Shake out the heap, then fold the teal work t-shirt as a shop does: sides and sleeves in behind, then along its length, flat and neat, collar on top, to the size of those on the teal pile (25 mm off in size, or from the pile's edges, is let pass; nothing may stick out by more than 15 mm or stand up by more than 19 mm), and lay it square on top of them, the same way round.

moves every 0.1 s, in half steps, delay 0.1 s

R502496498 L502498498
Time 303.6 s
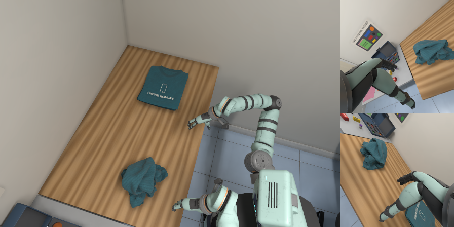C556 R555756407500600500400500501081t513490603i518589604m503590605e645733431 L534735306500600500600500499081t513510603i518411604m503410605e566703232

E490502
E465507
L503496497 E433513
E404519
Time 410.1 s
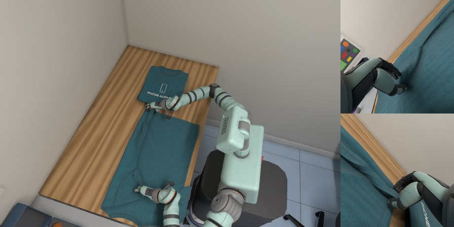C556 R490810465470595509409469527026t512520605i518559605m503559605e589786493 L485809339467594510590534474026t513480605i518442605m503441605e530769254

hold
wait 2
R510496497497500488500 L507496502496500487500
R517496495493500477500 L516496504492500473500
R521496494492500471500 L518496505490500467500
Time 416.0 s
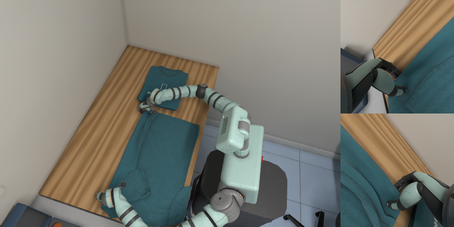C556 R482812464512599497405512528035t512515605i518563605m503563605e568778485 L441812330512599497595488473034t512484605i518437605m504437605e513771275

L502498501
hold
Ri500500501
hold
Rt501506500i500495500m500495500 Lt501493500i500505500m500505500
Ri500494500
Ri500493500m500495500 Lt500493500m500505500
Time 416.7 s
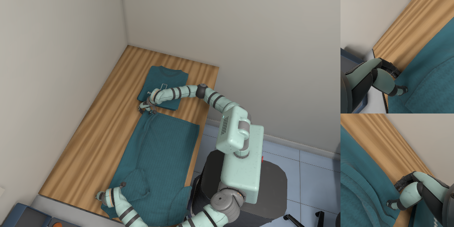C556 R482812464512599497405512528031t513518605i518561606m503561605e568778485 L441812331512599497595488473030t513481605i518439605m504439605e513771275

Rt500505500i500494500m500495500 Lt500494500i500505500m500505500
Rt500505500i500493500m500495500 Lt500495499i500505500m500505500
Rt500505500i500493500m500495500 Lt500494499i500505500m500505500
Rt500505500i500493500m500495500 Lt500494500i500505500m500505500
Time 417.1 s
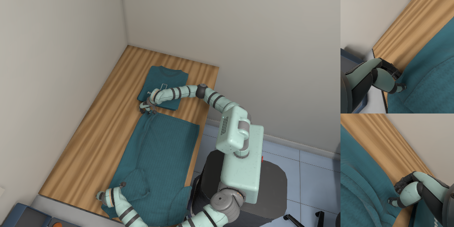C556 R482812464512599496405512528018t513523605i518553606m503554605e568778485 L441812331512599497595488473017t513475605i518445605m504446605e513771275

Rt500506500i500492499m500495500 Li500505500m500505500
Rt500506500i500492499m500495500 Lt500495500i500506500m500505500
Rt500507499i500492499m500495500 Lt500493500i500506500m500506500
Rt500508499i500493499m500494500 Lt500493499i500506500m500506500
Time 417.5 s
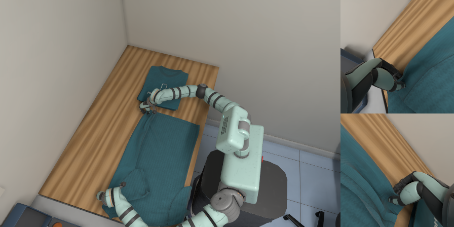C556 R482812464512599496405512528010t513526606i518547606m503549606e568778485 L441812331512599497595488473008t513471605i518451606m504451606e513771275

Rt500503499i500493498m500494499 Lt500492499i500506499m500506499
Ri500493498m500493499 Lt500491499i500507499m500506499
Ri499498499m500493499 Lt500496499i500507499m500507499
Li500507498m500507499
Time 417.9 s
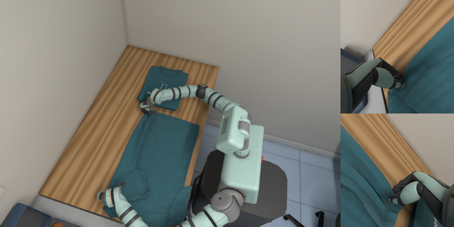C556 R482812464512599496405512528006t513525606i518543606m503543606e568778485 L441812331512599497595488473002t513470606i518455606m503455607e513771275

Rt500509498i499496499m500498499 Lt500490497i499505498m500503498
Rt501515496i499491497m501497497 Lt501482495i499508497m500504497
Rt501521493i499487495m501495496 Lt502476493i498511496m501506496
Rt502522492i499487494m501494496 Lt502475491i499513495
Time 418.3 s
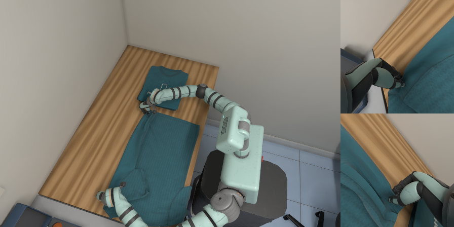C556 R482812464512599496405512528004t513526605i518543606m504543606e568778485 L441812331512599497595488473001t513469606i518455606m503456606e513771275

Li499514494m501508496
Rm500492497
Ri494490496 Lt501475491m500509495
hold
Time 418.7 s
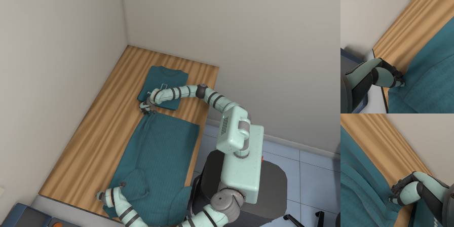C556 R482812464512599496405512528004t513526605i521541605m503543606e568778485 L441812331512599497595488473000t514469606i522457606m504455607e513771275

Rt501523492i496488495
Rm501493496
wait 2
R499492502 L498494501
R493488504 L492488502
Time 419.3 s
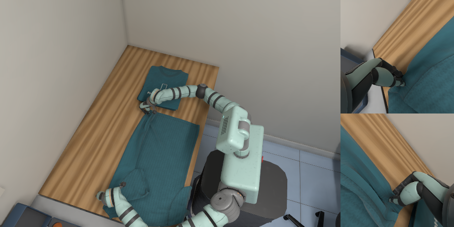C556 R482812464512599496405512528003t511526605i514541605m504542606e568778485 L441812331512599497595488473000t514469606i522456606m504455607e513771275

R487490504501500504500 L487490506501502502500
R487494504502500506500 L485492506502502506500
R487494504502500506500 L487494506502500508500
R485494506502500506500 L487496504502500508500
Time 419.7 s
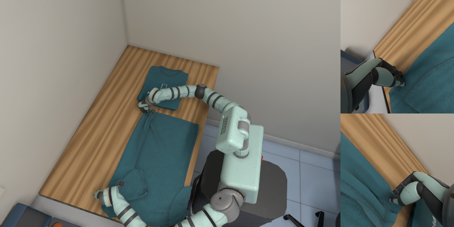C556 R479811465510599497404511528003t511526605i514541605m504542606e567778484 L438811332510599497595489472000t514469606i522457606m504455607e512771277

R485496506502500508500 L485496505502500506500
R487496504 L487496504502500506500
R492496502501500504500 L492496502
hold
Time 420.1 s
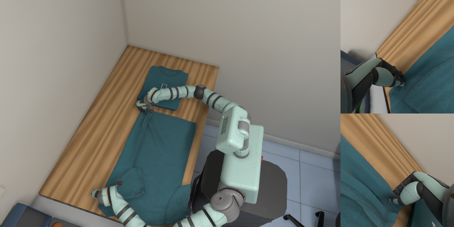C556 R475811466506600498404506528003t511526605i514541605m504542606e565778483 L434811333505600499596494472000t514469606i522456606m504455607e511772279

hold
hold
hold
R502498499
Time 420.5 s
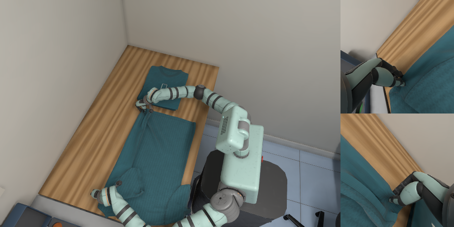C556 R474810466505600499404505528003t511526605i514541605m504542606e565778483 L433811333505600499596495472000t514469606i522456606m504455607e511772279

hold
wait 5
R488496503501500502500 L489496505501500502500
R475496507501500504500 L474496510502500506500
R470498511502502506500 L469498509502500506500
